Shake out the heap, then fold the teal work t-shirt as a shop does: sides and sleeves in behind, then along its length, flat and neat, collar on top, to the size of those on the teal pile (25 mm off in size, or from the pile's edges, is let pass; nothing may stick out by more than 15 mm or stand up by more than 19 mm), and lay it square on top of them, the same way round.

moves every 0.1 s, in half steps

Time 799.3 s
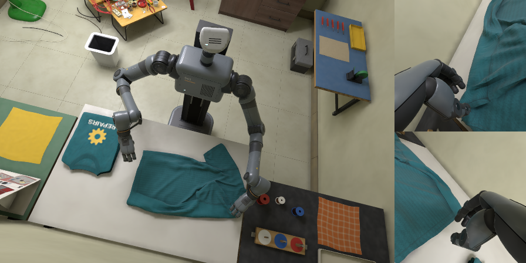C567 R452795332504598483521482404023t516527624i525567625m506567625r486567621e428783446 L597815267501597477575515564031t516477624i526429625m506429624r485430621e630789377

L511512487494516497500
L505504493497508499500
L502500499
hold
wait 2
L498504501
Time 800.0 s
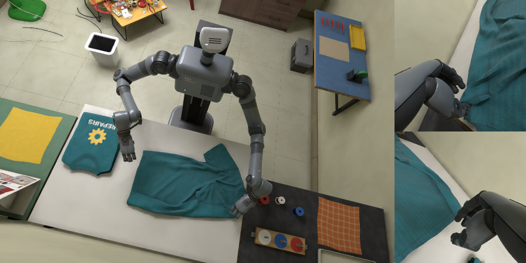C567 R452795332504598483521482404023t516527624i525567625m506567625r486567621e428783446 L599817265500597474580515558031t516477624i526429625m506429624r485430621e630788375

L499510503
L500512504
L499512503
L498510504499502498500
L498510504
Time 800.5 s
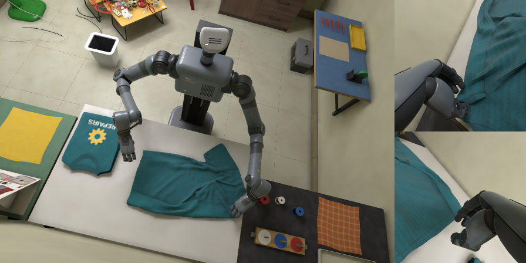C567 R452795332504598483521482404023t516527624i525567625m506567625r486567621e428783446 L599820266500597474580515558031t516477624i526429625m506429624r485430621e630789376

L499510503500500500500
L499512503
L499512503
L499510503
L499510503
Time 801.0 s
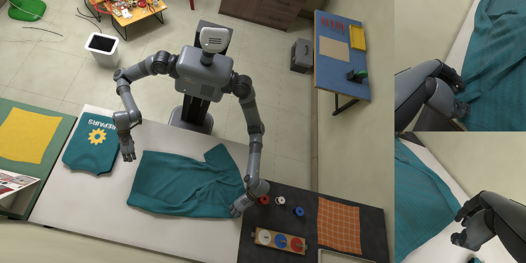C567 R452795332504598483521482404023t516527624i525567625m506567625r486567621e428783446 L598823266500597474580515558031t516477624i526429625m506429624r485430621e629790377

L499510503
L499510503
L499510503
L498510501
L498508501
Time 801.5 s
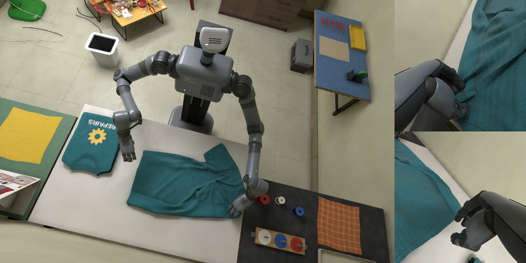C567 R452795332504598483521482404023t516527624i525567625m506567625r486567621e428783446 L598826267500597474580515558031t516477624i526429625m506429624r485430621e629791378

hold
hold
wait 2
L499500498t500494500i500505500m500505500r501506500
L496500498
L496500498t500494500i500505500m500505500r501506500
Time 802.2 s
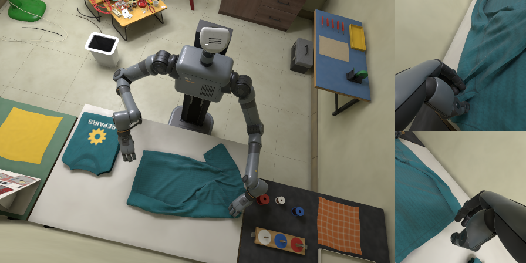C567 R452795332504598483521482404023t516527624i525567625m506567625r486567621e428783446 L597826267500597474580515557022t516472624i525434625m506433625r486435621e629791378

L496500498t500495500i500505500m500505500r501506499
L495500496t500495500i500505500m500505500r501506499
L495502496t500495500i499506500m500505500r501506500
L496502498t500495500i499506500m500505500r500505500
L496502498t500495500i499506500m500505500r500505500
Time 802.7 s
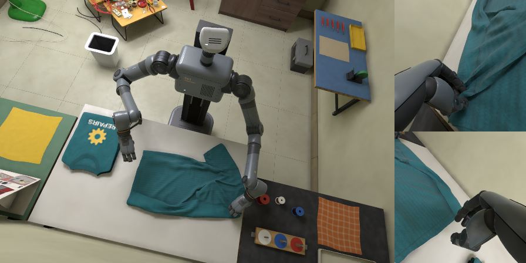C567 R452795332504598483521482404023t516527624i525567625m506567625r486567621e428783446 L596826266500597474580515557007t516465624i525441625m506441625r487444621e628791377

L496500498t500494500i499506500m500505500r500505500
Lt500494500i499507500m500505500r500505500
L499500498t500494500i499507499m500505500r500505500
Lt501493499i499507498m500506499r500505500
L500502500t501494499i500505499m500506500
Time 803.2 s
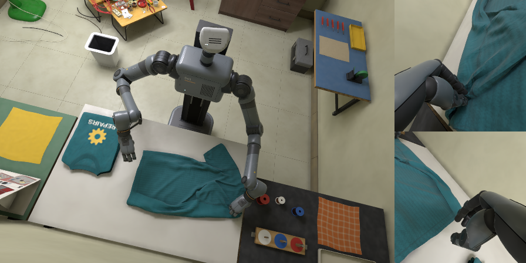C567 R452795332504598483521482404023t516527624i525567625m506567625r486567621e428783446 L596826265500597474580515557000t516462625i524446626m506447625r487450621e628791376

Lt501488496i499508497m500503498
Lt504472488i499517493m500508495
Lt506457478i498525488m500512493
Lt508453473i498527486m500514492
Lt509454474
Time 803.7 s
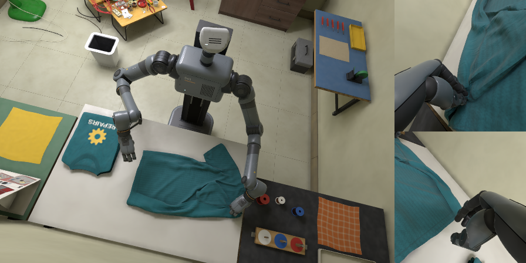C567 R452795332504598483521482404023t516527624i525567625m506567625r486567621e428783446 L596827265500597474580515557000t514460624i524450625m506448625r487452621e628791376

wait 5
Lt510457475
hold
L500498500
L502494499
L501490497
L500484496
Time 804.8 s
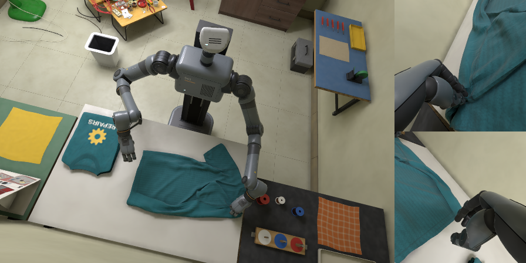C567 R452795332504598483521482404023t516527624i525567625m506567625r486567621e428783446 L596825265500597474580515558000t513458624i524451625m506446625r487452621e628790376

L501480495
L503480494
L502484492
L501486490
L501486486
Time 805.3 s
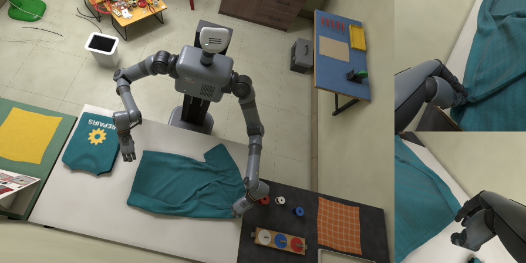C567 R452795332504598483521482404023t516527624i525567625m506567625r486567621e428783446 L596820263500597474580515557000t513458624i524451625m506446625r487452621e628788374

L502486483
L503488485
L502492487
L502496492
hold
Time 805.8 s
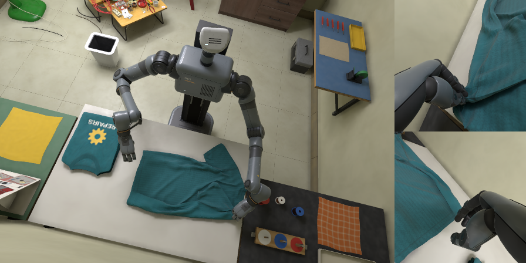C567 R452795332504598483521482404023t516527624i525567625m506567625r486567621e428783446 L597818259500597474581515557000t513458624i524451625m506446625r487452621e627786370

hold
L500500500
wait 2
L500498496
L500496488
L499496482
L498496480
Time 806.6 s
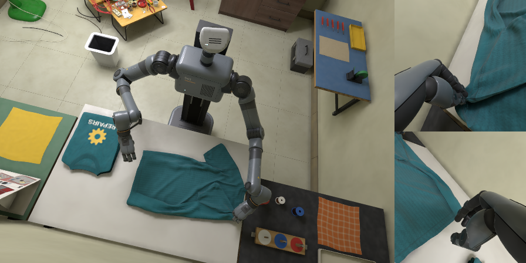C567 R452795332504598483521482404023t516527624i525567625m506567625r486567621e428783446 L597817256500597474581515557000t513458624i524451625m506446625r487452621e625784368

L500496479
L501496481
L501498486498498504500
L499500487495498507500
L500502488492498509500
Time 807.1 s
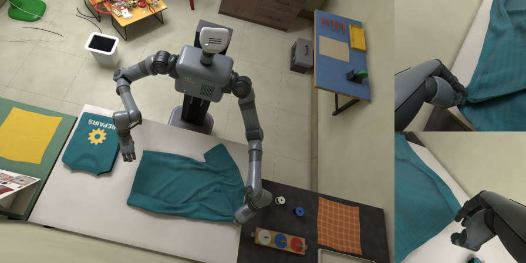C567 R452795332504598483521482404023t516527624i525567625m506567625r486567621e428783446 L596817252498596473580518558000t513458624i524451625m506446625r487452621e623782364

L501502490488498511500
L502506492487498514500
L501506490487498514500i498524487
L500508493487498514500
L500510493487498514500
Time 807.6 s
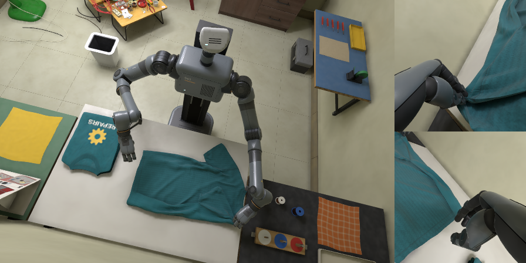C567 R452795332504598483521482404023t516527624i525567625m506567625r486567621e428783446 L596819249486591461575536556000t513458624i524451625m506446625r487452621e622785367

L501512495489498513500
L501510495489498513500
L501510497490498510500
L502508499493498508500
L501504502498500504500
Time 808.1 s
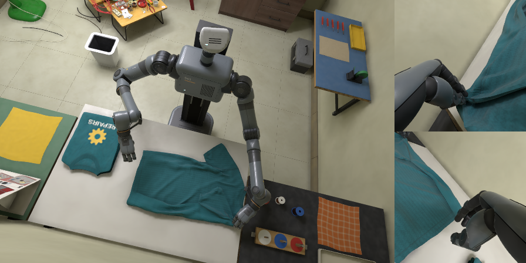C567 R452795332504598483521482404023t516527624i525567625m506567625r486567621e428783446 L596821247478586454570547554000t513458624i524451625m506446625r487452621e621788368

L500500500
hold
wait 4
L501502502
L502504503
L500506504
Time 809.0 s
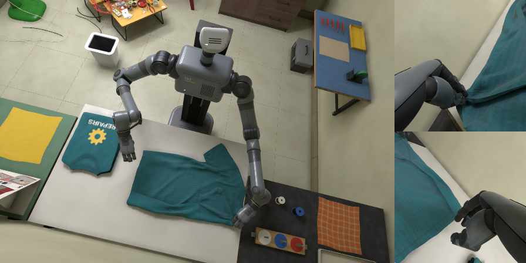C567 R452795332504598483521482404023t516527624i525567625m506567625r486567621e428783446 L596822248478586454570547553000t513458624i524451625m506446625r487452621e621788369

L500506504
L501508506
L501508506
L500506504
L502504503
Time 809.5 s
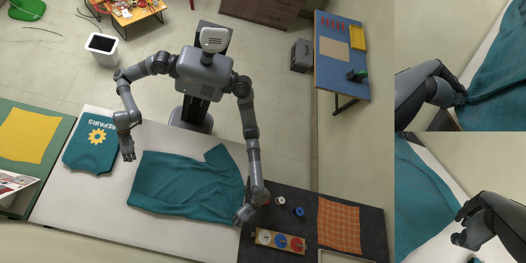C567 R452795332504598483521482404023t516527624i525567625m506567625r486567621e428783446 L596823249478586454570547553000t513458624i524451625m506446625r487452621e621789370

hold
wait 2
Lt509461478i498521489m500512493r500498500
Lt506481491i500506497m500502497r499491501
Lt504507499i501487501m500490499r499484500
Lt504516500i502482501m500487499r498481501
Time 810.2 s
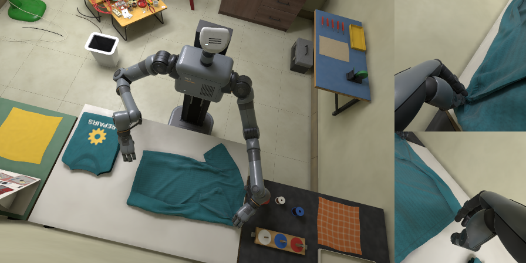C567 R452795332504598483521482404023t516527624i525567625m506567625r486567621e428783446 L597824249478586454570547553000t513459623i524448625m506443624r487444622e621789370

Lt505519500i502479500m500487500r499489499
Lt501512500i501490499m500494500r500495499
Lt500504500i500498499
Li500502500r500499500
hold
Lt500499500
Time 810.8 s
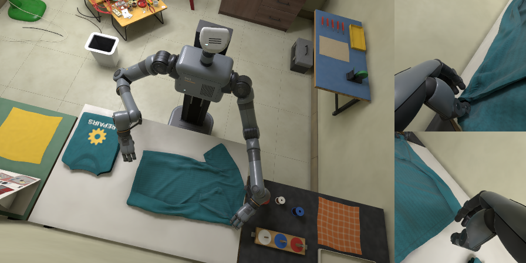C567 R452795332504598483521482404023t516527624i525567625m506567625r486567621e428783446 L597824249478586454570547553027t517475623i525432625m506432624r486432621e621789370

hold
hold
L500484504502502499500
L500466512502500499500
L501458518504492500500
L499460522509484499500
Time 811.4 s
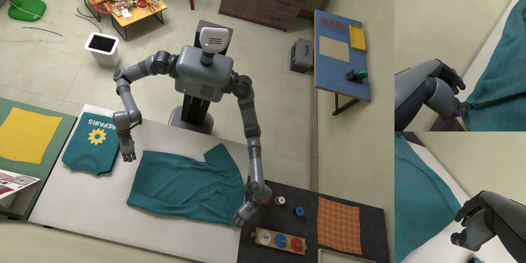C567 R452795332504598483521482404023t516527624i525567625m506567625r486567621e428783446 L597818252479587455569546556026t517475623i525432625m506432624r486432621e624790373

L493466525514478501500
L489470525517472502500
L484474525517470502500
L481476527517472502500
L479480528517472502500
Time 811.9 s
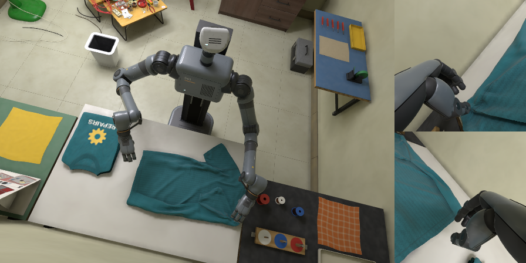C567 R452795332504598483521482404023t516527624i525567625m506567625r486567621e428783446 L594809260489593465550535579026t517475623i525432625m506432624r486432621e624795379

L477482529517470502500
L477484529517470502500
L477486529517470502500
L478488531517470502500
L478488534515470503500
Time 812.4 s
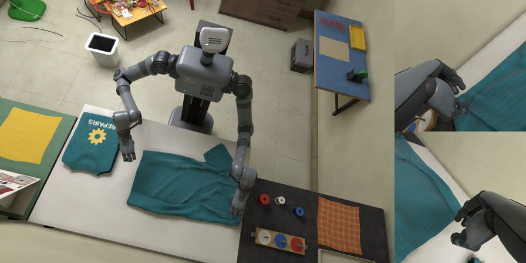C567 R452795332504598483521482404023t516527624i525567625m506567625r486567621e428783446 L588805268496598479524522595026t517475623i525432625m506432624r486432621e617799380

L477490536511468503500
L476492539507468500500
L476492539506468499500
L476492542507466500500
L474494543507466500500
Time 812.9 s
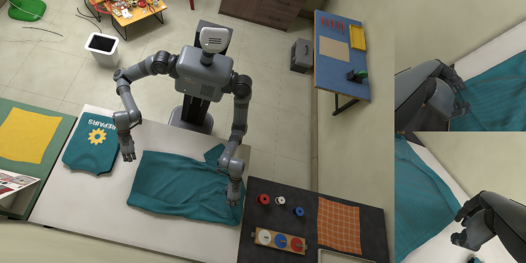C567 R452795332504598483521482404023t516527624i525567625m506567625r486567621e428783446 L582803278500599484495516599026t517475623i525432625m506432624r486432621e608803383

L473494545506468499500
L471494546504468500500
L471496549505466501500
L469498550507466500500e470504504
L470498547507470500500e488498495
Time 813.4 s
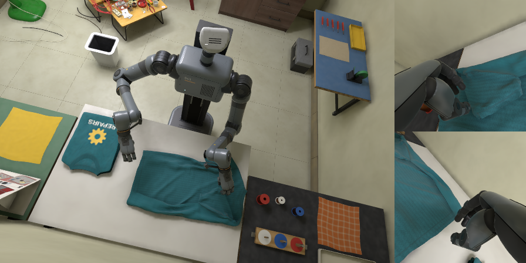C567 R452795332504598483521482404023t516527624i525567625m506567625r486567621e428782446 L574801293504599490461511591026t517475623i525432625m506432624r486432621e599806386

L476498539507476500500e493498495
L485500527504482500500
L492500514
L496502505
hold
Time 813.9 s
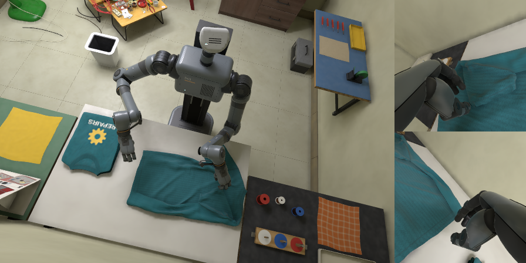C567 R452795332504598483521482404023t516527624i525567625m506567625r486567621e428782446 L571801299505600492451509587026t517475623i525432625m506432624r486432621e597805386

hold
R511500487500502500500t500498500i500502500m500502500r500503500 L502500503
R523502471500506500500t500496500i500504500m500504500r500504500 L502500511501498502500
R536504454500510500500 L502502515503498501500e507502505
R544506445500512500500 L504502519503498501500e515502503
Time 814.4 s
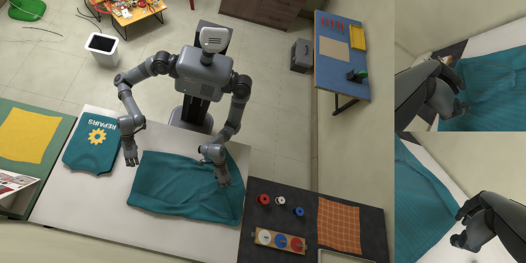C567 R458796325503598483515482403030t516523624i526570625m506570625r485570621e429784439 L571801301505600494451508587026t517475623i525432625m506432624r486432621e598806387

R548508443500512500500 L504502519503498501500
R548510443500512500500 L505502520504498502500
R546510444500512500500 L503502521
R546510444500512500500 L502502520501498502500
R549512444498512501500 L502502520503498501500e509502508
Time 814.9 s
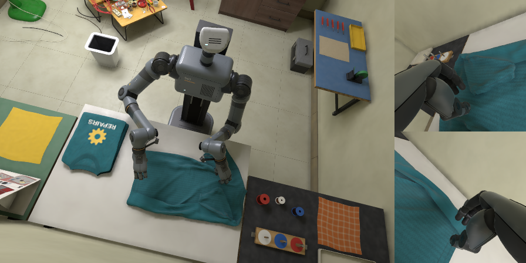C567 R471799309501599483504483402031t516523624i526571625m506571625r485571621e437788420 L572802307503600496449505586026t517475623i525432625m506432624r486432621e600807390

R549514444498512501500 L503502521504498502500e515500505
R548514447500512500500 L505502520
R548512447500512500500 L504504519503498501500
R548514447500512500500 L502502520503498501500
R548518447500510500500 L500504521
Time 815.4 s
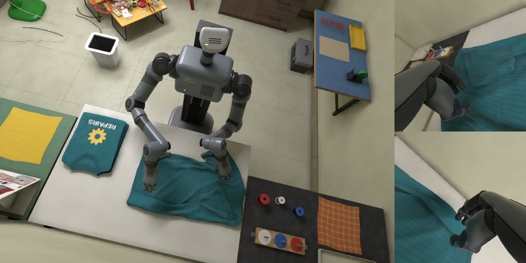C567 R484803294499599484493484402031t516523624i526571625m506571625r485571621e449788404 L573803312502600498447503585026t517475623i525432625m506432624r486432621e602808392

R549520449500510500500 L502504520501498502500
R550520451500510500500 L502504520503498501500
R550522451500510500500 L502504520503498501500
R549524449499510498500 L502506520503498501500
R550526451499510498500 L502506520
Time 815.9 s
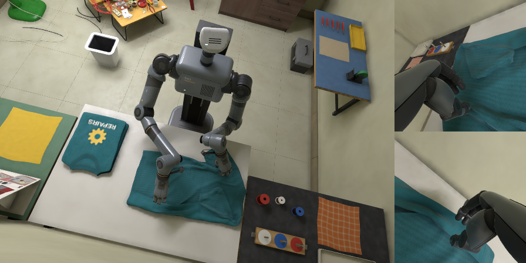C567 R498809279498599485483485403031t516523624i526571625m506571625r485571621e463786391 L573804318501600500446501584026t517475623i525432625m506432624r486432621e602809396

R549524453500508500500 L501504518501498502500
R539520464500506500500 L502504515501498502500
R526514476498506501500e522480478 L501504509
R512508489e505486488 L499502505
hold
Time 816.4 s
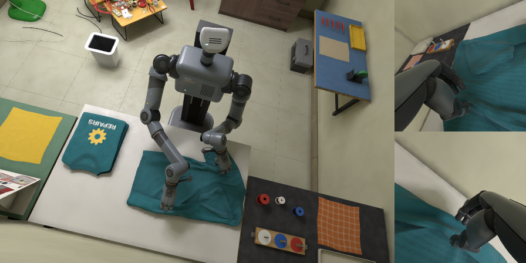C567 R505813272496599485479484404031t516523624i526571625m506571625r485571621e473780384 L573805321500600500445500584026t517475623i525432625m506432624r486432621e602810399

hold
hold
R499500498
R499504498
R498508497e494494497
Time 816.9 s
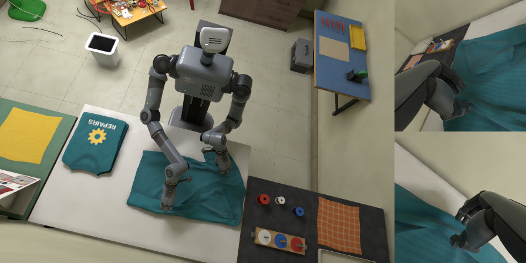C567 R505814272496599485479484404031t516523624i526571625m506571625r485571621e472781384 L573805321500600500445500584026t517475623i525432625m506432624r486432621e602810399

R498512497e491492496
R498510497501500497500
R499510498
R499510498
R499512498e495496499
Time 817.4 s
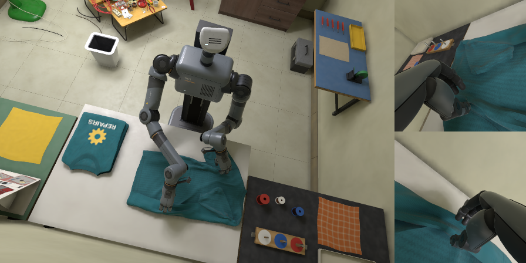C567 R504816271497599485478485404031t516523624i526571625m506571625r485571621e472780384 L573805321500600500445500584026t517475623i525432625m506432624r486432621e602810399

R499512498
R497510499
R499510498
R499510498
R502510499
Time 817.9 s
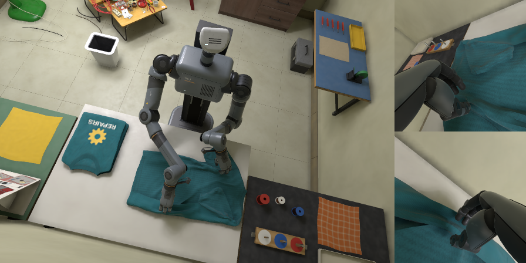C567 R504819270497599485479485404031t516523624i526571625m506571625r485571621e471779383 L573805321500600500445500584026t517475623i525432625m506432624r486432621e602810399

R500512500
R500512500
R500510500
R500510500
R499512498
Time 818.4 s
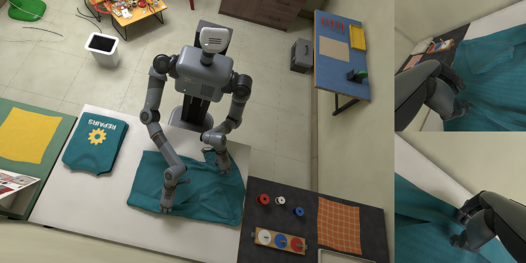C567 R504823270497599485479485404031t516523624i526571625m506571625r485571621e472780384 L573805321500600500445500584026t517475623i525432625m506432624r486432621e602810399

R499512498
R500506500
hold
hold
R499500498t501503500i500498500m500499500r500499500
R499502498t501507500i499494500m500495500r500495500
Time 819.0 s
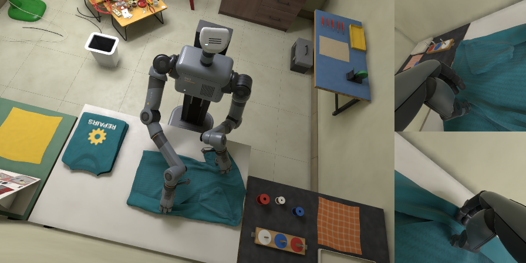C567 R504824270497599485478485404030t516524624i526570625m506570625r485570621e473780384 L573805321500600500445500584026t517475623i525432625m506432624r486432621e602810399

R499502498m500495500
R499502498t500505500i499494500m500495500r500495500
Rt500504500i499494500m500495500r500495500
R501500497t500504500i499494500m500495500r500495500
R501502497t500504500i499494500m500495500r500495500
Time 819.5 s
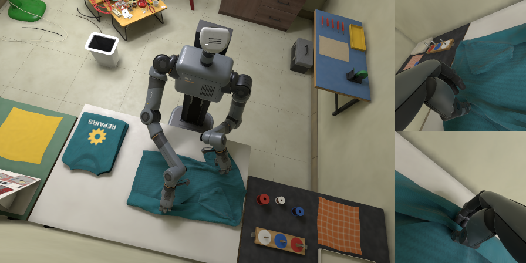C567 R504825269497599485478485404013t517532624i525560625m506562625r486562621e473780383 L573805321500600500445500584026t517475623i525432625m506432624r486432621e602810399

Rt500504500i499494500m500495500r500495500
Rt500505500i499493500m500494500r500495500
Rt500505500i499493500m500494500r500494500
Rt500505500i499492499m500494500r501494500
Rt500506499m500494499r501494500
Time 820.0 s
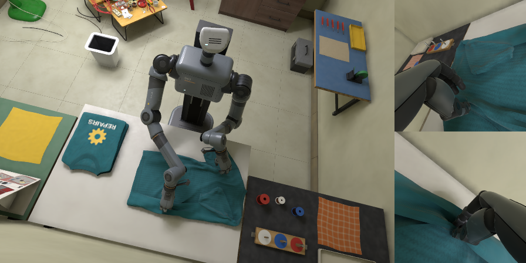C567 R504825269497599485479484404001t517536625i524553626m506554625r487554621e474780383 L573805321500600500445500584026t517475623i525432625m506432624r486432621e602810399

Rt500505499m500493499r501494500
Rt501511497i499494498m500497498
Rt503527489i499485494m500493496
Rt506541479i498476489m500489493
Rt507544475i498473486m500486492
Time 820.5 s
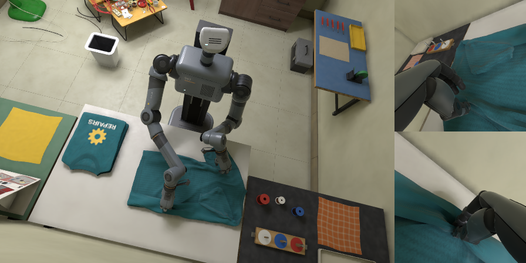C567 R504825269497599485479485404000t516539624i524551625m506552625r487548621e474780383 L573805321500600500445500584026t517475623i525432625m506432624r486432621e602810399

hold
hold
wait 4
R498496501
R499490503
R501488506
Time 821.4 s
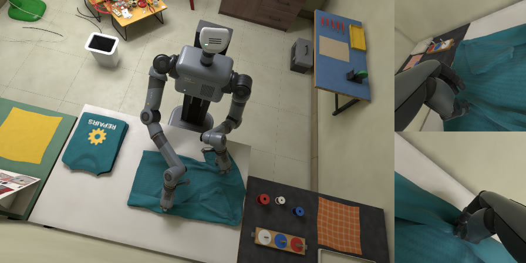C567 R504823270497599485479485404000t516540624i524551625m506552625r487548621e473780383 L573805321500600500445500584026t517475623i525432625m506432624r486432621e602810399

R502486508498500501500
R502490511497500502500
R501496513492500502500
R504500514490500503500
R504500516488500503500
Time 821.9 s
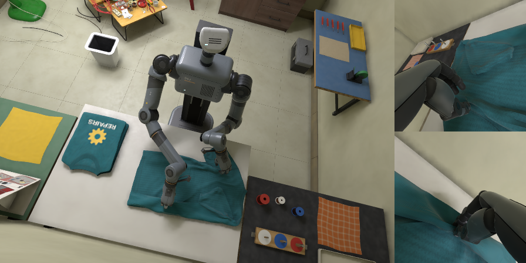C567 R505822273495598479479478405000t516540624i524551625m506552625r487548621e470783386 L573805321500600500445500584026t517475623i525432625m506432624r486432621e602810399

R504500519488500503500
R502502520488500503500
R504502516489500502500
R503502512494500501500
R501500506
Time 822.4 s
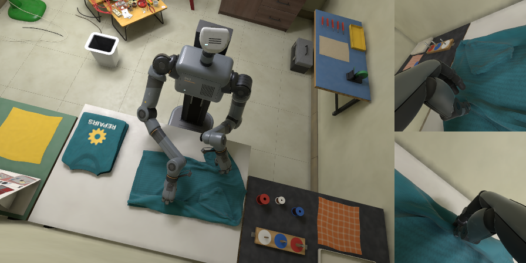C567 R505822277493595470480469407000t516540624i524551625m506552625r487548621e467788392 L573805321500600500445500584026t517475623i525432625m506432624r486432621e602810399

hold
hold
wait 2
R501500502496500500500
R501504502490500503500
R499506503486500504500
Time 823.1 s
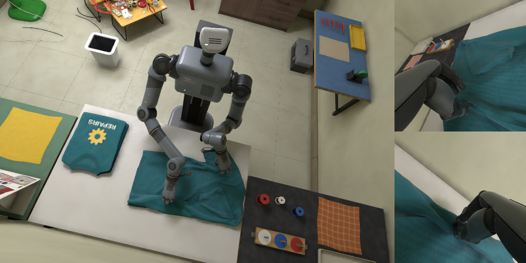C567 R506822277493594468480467408000t516540624i524551625m506552625r487548621e467788393 L573805321500600500445500584026t517475623i525432625m506432624r486432621e602810399

R500508504485500502500
R501506506488500503500
R502504503490500503500
R501502502
hold
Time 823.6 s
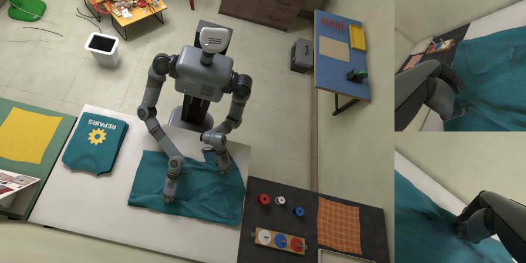C567 R506823277490590457481456412000t515540623i524551625m506552625r487548621e466791395 L573805321500600500445500584026t517475623i525432625m506432624r486432621e602810399

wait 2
R500500500t508540477i498475487m500487493
Rt505529485i499484492m500494495r500505500
Rt502504497i500503499m500507499r499511500
Rt501486500i502516500m500513500r498519500
Rt502482501i502519501m500516501r499514500
Rt501482501i502516499r499510500
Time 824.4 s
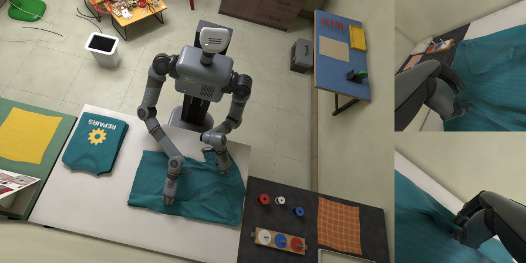C567 R506823277490590457481456412018t517530623i525565625m506565625r486565621e466791395 L573805321500600500445500584026t517475623i525432625m506432624r486432621e602810399

Rt500493500i501505499m500505500r500505500
Rt500499500
hold
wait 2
R500482507502500499500e490494499
R496464514505500497500e481490499
